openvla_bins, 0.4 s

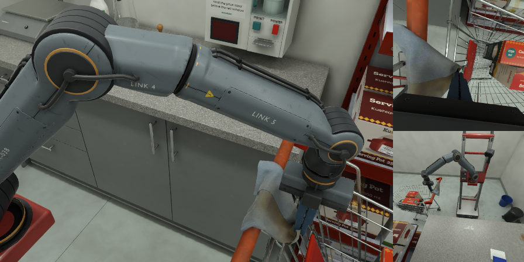R 235 215 728, 0 76 65, 90 29 -34, 2. Camera 1630, 1 -76 -65

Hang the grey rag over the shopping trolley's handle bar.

130 128 127 128 128 128 60
